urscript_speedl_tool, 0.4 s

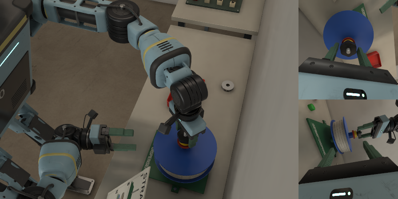R -105 900 494, 100 1 -6, 1 -100 -2, 88. L 63 835 472, 0 100 0, -49 0 87, 57. Base. Camera 1020, -4 81 59, 100 5 0

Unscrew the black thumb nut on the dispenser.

speedl(in_tool([0.000, 0.000, 0.000, 0.00, 0.00, 0.00]), a=5) # right
rq_move(51) # right
speedl(in_tool([0.001, -0.001, 0.000, -0.02, 0.00, 2.04]), a=5) # left
rq_move(122) # left
set_base([0.000, 0.000, 0.000])
